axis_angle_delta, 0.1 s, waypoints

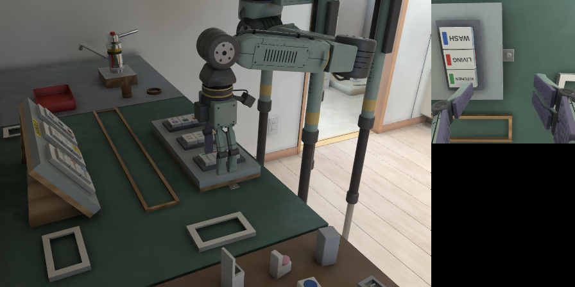R 545 366 84, -1 -1 -100, 2 100 -1, 82. Base. Camera 891 1087 540, -38 -80 -47, -90 43 0

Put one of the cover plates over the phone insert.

position: 5.2 12.9 -1.9; rotation: 0.54 -0.15 0.83 1.6; gripper: 8.3
base: 0.0 0.0 0.0
